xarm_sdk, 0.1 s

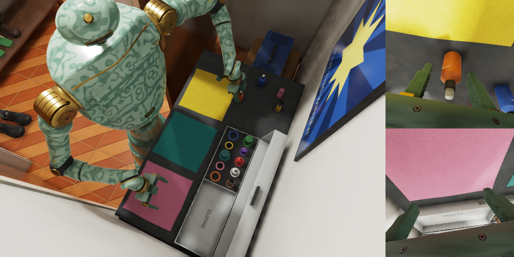R 379 -218 92, 44 18 -88, -38 92 -1, 110. L 332 421 48, 32 6 -94, -20 98 0, 58. Base. Camera 635 -207 1299, -27 24 -93, 75 66 -5
right.set_servo_cartesian([379.4, -218.4, 92.1, -179.7, 28.2, -157.3])
right.set_gripper_position(850)
left.set_servo_cartesian([331.9, 420.7, 48.4, -179.8, 19.2, -168.5])
left.set_gripper_position(448)
base.move(0.0, 0.0, 0.0)

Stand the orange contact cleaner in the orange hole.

right.set_servo_cartesian([379.3, -218.5, 92.0, -179.7, 28.2, -157.3])
left.set_servo_cartesian([332.9, 421.3, 44.1, -179.8, 19.1, -168.5])
